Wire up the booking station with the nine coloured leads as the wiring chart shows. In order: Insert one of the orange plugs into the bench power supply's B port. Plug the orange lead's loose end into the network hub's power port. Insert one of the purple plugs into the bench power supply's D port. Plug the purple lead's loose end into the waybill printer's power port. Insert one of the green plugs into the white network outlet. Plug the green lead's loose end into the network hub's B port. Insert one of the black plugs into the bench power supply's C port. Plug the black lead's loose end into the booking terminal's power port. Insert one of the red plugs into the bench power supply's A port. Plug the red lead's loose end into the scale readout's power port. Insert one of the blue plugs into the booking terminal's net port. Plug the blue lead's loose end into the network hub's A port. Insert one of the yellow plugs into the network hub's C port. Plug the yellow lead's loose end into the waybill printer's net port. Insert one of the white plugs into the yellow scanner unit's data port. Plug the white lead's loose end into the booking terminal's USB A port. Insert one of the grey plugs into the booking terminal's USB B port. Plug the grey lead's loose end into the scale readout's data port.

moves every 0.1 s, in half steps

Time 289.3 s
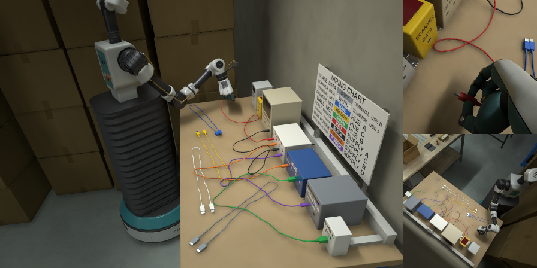C534 R530691629529590531507531405001t519534606i519557608m506545563r490543556l478542551e447675612

hold
hold
hold
hold
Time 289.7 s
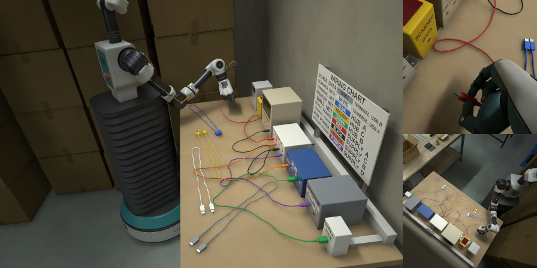C534 R531691628529590532507531405001t519534606i519557608m506545563r490543556l478542551e447675612

hold
hold
hold
hold
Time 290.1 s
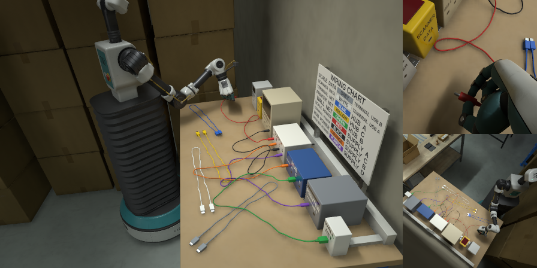C534 R531691629529590532507531405001t519534606i519557608m506545563r490543556l478542551e447675612

hold
R508504501
R521512504
R536522507
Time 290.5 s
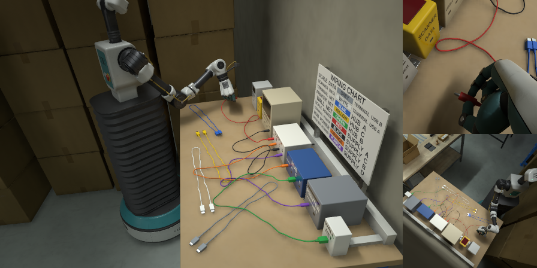C534 R532692629529590532507531405001t519534606i519557608m506545563r490543556l478542551e449675612

R543528506
R539524505
R527516502t500506497i501493496
R514506502t500507497i501492495
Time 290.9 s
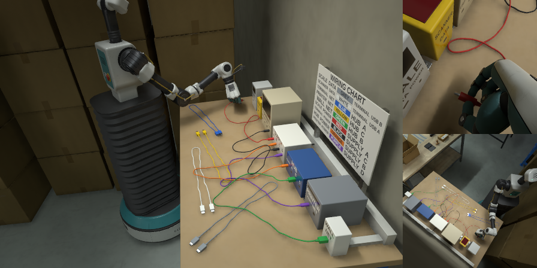C534 R541698630529590532507531405001t519534606i519557608m506545563r490543556l478542551e453672612

Rt500505498i501494497
hold
hold
R514506502
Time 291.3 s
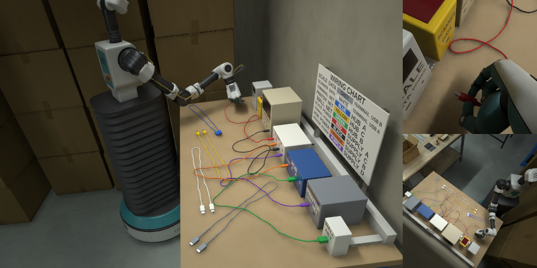C534 R542699630529590532507531405001t518534606i518557608m506545563r490543556l478542551e454671612

R534518504500500497500
R549526504499498496500
R551526506t500506497i501493496
R542518505500498497500t501507497i502492496
